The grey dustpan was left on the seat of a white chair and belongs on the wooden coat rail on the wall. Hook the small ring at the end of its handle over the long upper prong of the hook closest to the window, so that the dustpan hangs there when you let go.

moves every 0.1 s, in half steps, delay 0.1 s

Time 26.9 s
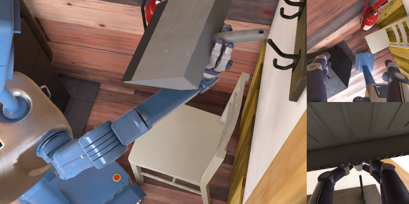C563 R524667368516403481471514405016t500483644i512515646m488517647e437719335 L413736510507600506565500424126t500575646i512426647m488426647e346717460

R493494504508502506500
R491496506508502508500t500527486i500481494m500471484
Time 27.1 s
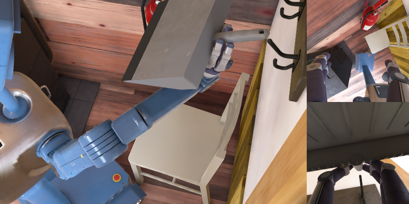C563 R524667368517404479470515406016t500483644i512515646m488517647e437719336 L413736510507600506565500424126t500575646i512426647m488426647e346717460

R491496506511502510500
R491496506511502510500
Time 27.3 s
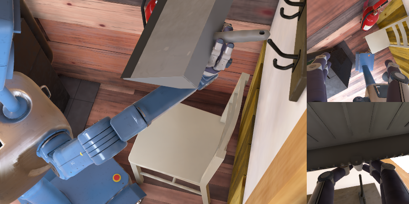C563 R524667369518404477469516406016t500483644i512515646m488517647e437719337 L413736510507600506565500424126t500575646i512426647m488426647e346717460

R493496506508500508500
R493496504506500507500
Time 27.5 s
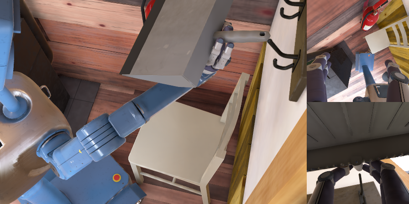C563 R524667369520406474468519407016t500483644i512515646m488517647e436718339 L413736510507600506565500424126t500575646i512426647m488426647e346717460

R492496502505500505500
hold
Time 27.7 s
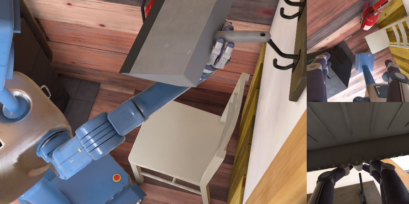C563 R524667369521406473468520407016t500483644i512515646m488517647e435718340 L413736510507600506565500424126t500575646i512426647m488426647e346717460

hold
hold
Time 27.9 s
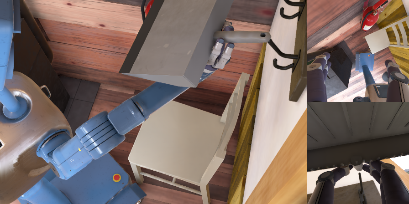C563 R524667369521406472468520408016t500484644i512515646m488517647e435718340 L413736510507600506565500424126t500575646i512426647m488426647e346717460

R495498503
R495500505
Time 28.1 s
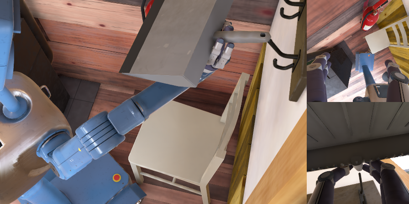C563 R524667369521406472468520408016t500484644i512515646m488517647e435718340 L413736510507600506565500424126t500575646i512426647m488426647e346717460

R497502505
R497502503
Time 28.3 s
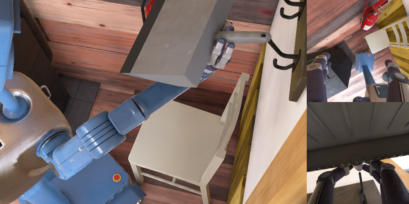C563 R525668369521406472468520408016t500484644i512515646m488517647e436718341 L413736510507600506565500424126t500575646i512426647m488426647e346717460

R498504500
R498504500
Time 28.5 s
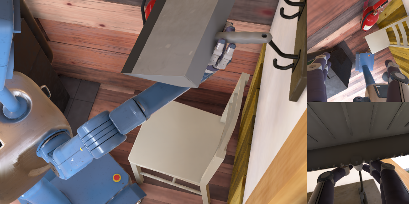C563 R525669369521406472468520408016t500484644i512515646m488517647e436718341 L413736510507600506565500424126t500575646i512426647m488426647e346717460

R498504500
R498502500
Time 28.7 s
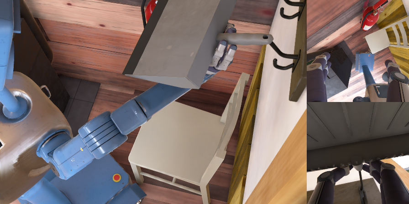C563 R526670369521406472468520408016t500483644i512515646m488517647e437718341 L413736510507600506565500424126t500575646i512426647m488426647e346717460

R499504502
R498506500
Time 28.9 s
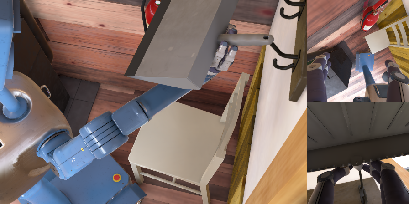C563 R527670369521406472468520407016t500483644i512515646m488517647e437719341 L413736510507600506565500424126t500575646i512426647m488426647e346717460

R498506500m500470483
R498506500
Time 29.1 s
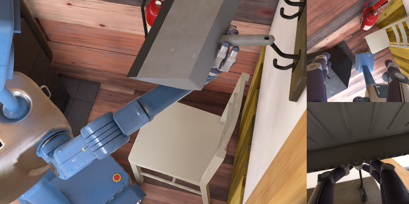C563 R527671369521406472468520407016t500483644i512515646m488517647e438719341 L413736510507600506565500424126t500575646i512426647m488426647e346717460

R496504501
hold
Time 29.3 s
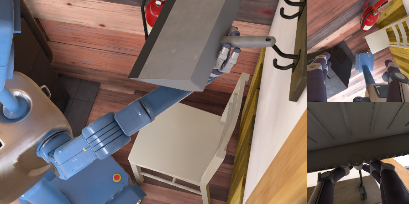C563 R528672369521406472468520407016t500483644i512515646m488517647e439720341 L413736510507600506565500424126t500575646i512426647m488426647e346717460

hold
hold
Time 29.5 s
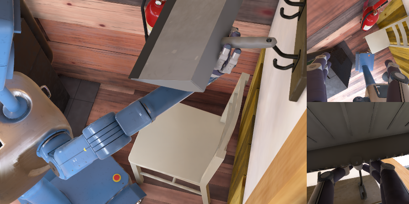C563 R528672368521406472468520407016t500483644i512515647m488517647e439720341 L413736510507600506565500424126t500575646i512426647m488426647e346717460

hold
hold
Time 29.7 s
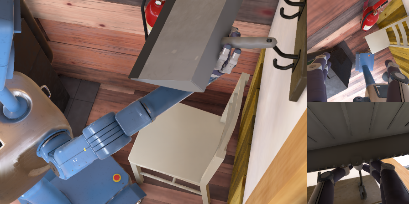C563 R528672368521406472468520408016t500483644i512515647m488517647e439720341 L413736510507600506565500424126t500575646i512426647m488426647e346717460

hold
R489496505
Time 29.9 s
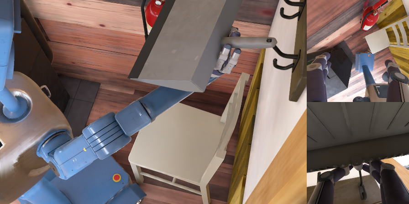C563 R528672368521406472468520408016t500483644i512515647m488517647e439720341 L413736510507600506565500424126t500575646i512426647m488426647e346717460

hold
hold
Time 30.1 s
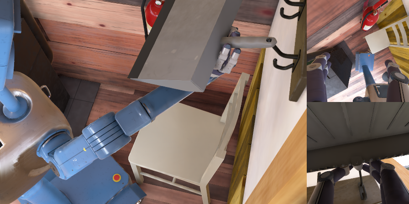C563 R528672369521406472468520408016t500483644i512515647m488517647e439720341 L413736510507600506565500424126t500575646i512426647m488426647e346717460

hold
R490498502501500506500
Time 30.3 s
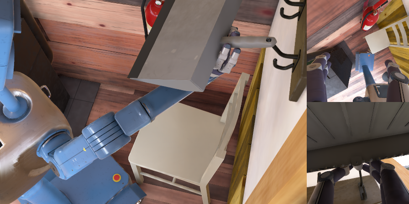C563 R528672369521406472468520408016t500483644i512515647m488517647e439720341 L413736510507600506565500424126t500575646i512426647m488426647e346717460

R490498502502498508500
R492500502
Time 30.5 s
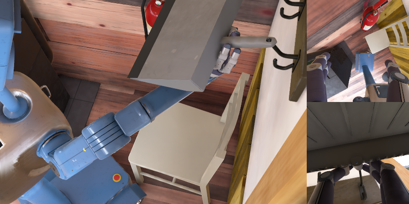C563 R528672369522406472468520407016t500483644i512515647m488517647e439719341 L413736510507600506565500424126t500575646i512426647m488426647e346717460

R494504499501498506500
R496506499499496504500
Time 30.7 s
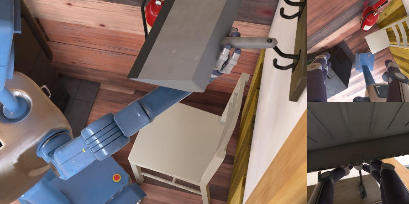C563 R528673368523407472468520407016t500483645i512515647m488517647e438719340 L413736510507600506565500424126t500575646i512426647m488426647e346717460

R496508499t500527487m500470482
R497508497499496504500
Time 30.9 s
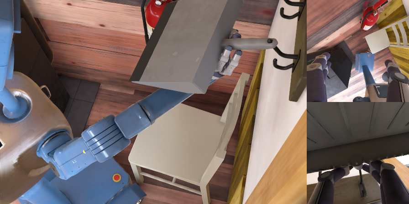C563 R529674368523406474470519406016t500483645i512515647m488517647e439720339 L413736510507600506565500424126t500575646i512426647m488426647e346717460

R497508497
R497508497499496506500
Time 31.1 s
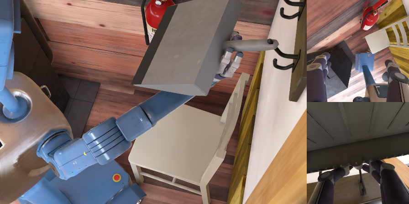C563 R530675367524406475471518406016t500483645i512515647m488517647e439720338 L413736510507600506565500424126t500575646i512426647m488426647e346717460

R498508499499496506500
R499510496499496506500
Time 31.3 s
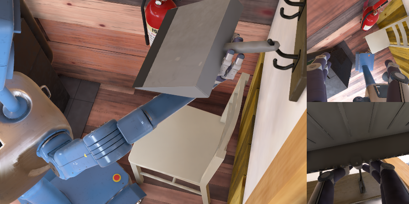C563 R530676367524406476472516405016t500483645i512515647m488517647e440721336 L413736510507600506565500424126t500575646i512426647m488426647e346717460

R499508496
R496504499501498504500
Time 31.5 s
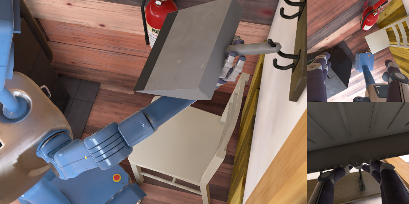C563 R531677366525406477473516405016t500483645i512515647m488517647e440721335 L413736510507600506565500424126t500575646i512426647m488426647e346717460

hold
hold
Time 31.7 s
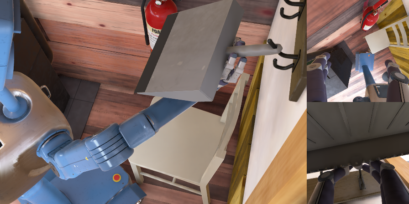C563 R532678366525406478474515405016t500483645i512515647m488517647e441722334 L413736510507600506565500424126t500575646i512426647m488426647e346717460

hold
R488496503500500500500t500521491i500487496m500477489
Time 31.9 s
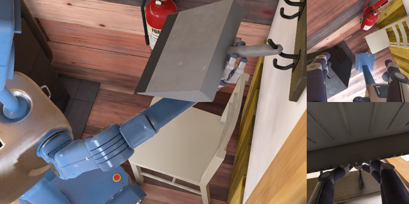C563 R532678366525406478474515405016t500483645i512515647m488517647e441722334 L413736510507600506565500424126t500575646i512426647m488426647e346717460

R489502507499500502500t500507498i500495499m500491497
Rt500499500i500501500m500501500
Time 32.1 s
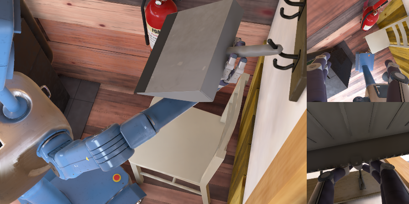C563 R532678366524405478474515405016t500483645i512515647m488517647e441722334 L413736510507600506565500424126t500575646i512426647m488426647e346717460

Rt500497500i500503500m500503500
Rt500495500i500505500m500505500
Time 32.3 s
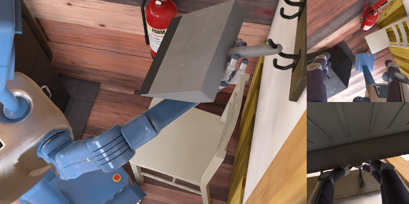C563 R532679366525406479474515405019t500481645i512516647m488519647e441722333 L414736510507600506565500424126t500575646i512426647m488426647e346717460

Rt500491499i500511499m500509499
Rt500489500i500512499m500506500
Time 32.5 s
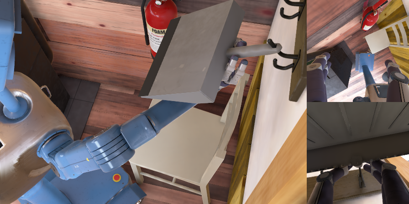C563 R532678366526406479474515405026t500478645i512519647m488523647e441722334 L413736510507600506565500424126t500575646i512426647m488426647e346717460

R487498505500500500500t500490500i500512499
Rt500489500i500513499m500505500
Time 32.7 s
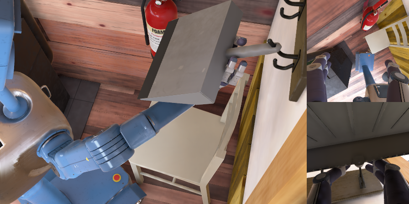C563 R532678366526406479474515405036t500472645i512525646m488526647e441722333 L414736510507600506565500424126t500575646i512426647m488426647e346717460

R489508505t500484500i500517499m500510500
R489516507499500504500t500491500i500516499
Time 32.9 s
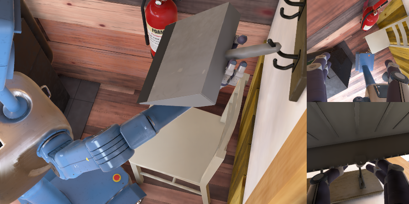C563 R532678366525406478474515405046t500466645i512531646m488528647e441722333 L413736510507600506565500424126t500575646i512426647m488426647e346717460

R493526506498500507500t500498500i500513499
R495532505498500507500t500504501
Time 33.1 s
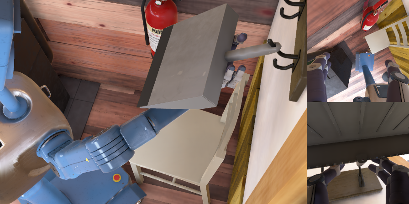C563 R532681366527406479474514405062t500459645i512542645m488535647e441722332 L413736510507600506565500424126t500575646i512426647m488426647e346717460

R499542506496500507500i500503500
R502552508496500507500t500502500i500499501
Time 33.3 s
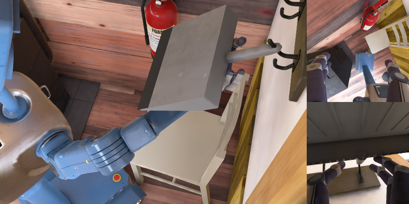C563 R532684366529406480473512404061t500462646i512545645m488536647e442723331 L413736510507600506565499424126t500575646i512426647m488426647e346717460

R502558508496500509500i500493502
R500564508495500512500i500491502
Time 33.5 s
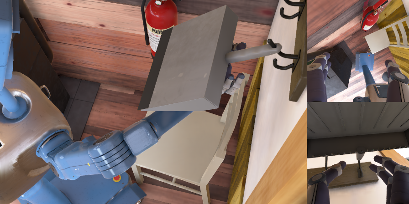C563 R532689366530407481473511404060t500463646i512545645m488536647e443724330 L413736510507600506565499424126t500575646i512426647m488426647e346717460

R495564512494500510500
R491562513494498510500i500496500
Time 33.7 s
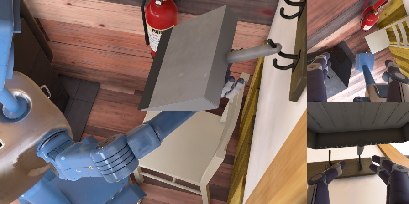C563 R533695367534408483472507404057t500463645i512539647m488536647e444726328 L413736510507600506565499424126t500575646i512426647m488426647e346717460

R489554513494498510500
R490544509496500507500
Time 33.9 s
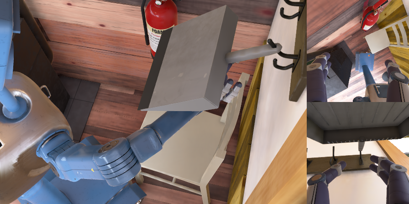C563 R533702368538408485473504404056t500463645i512537647m488536647e445727326 L413736510507600506565499424126t500575646i512426647m488426647e346717460

R490534509497500505500
R490524509499500504500
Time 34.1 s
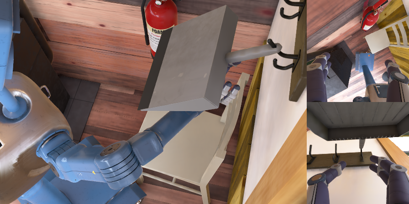C563 R532706369540409487473502404056t500463645i512536647m488536647e446729324 L413736510507600506565499424126t500575646i512426647m488426647e346717460

R491512506499500502500
hold
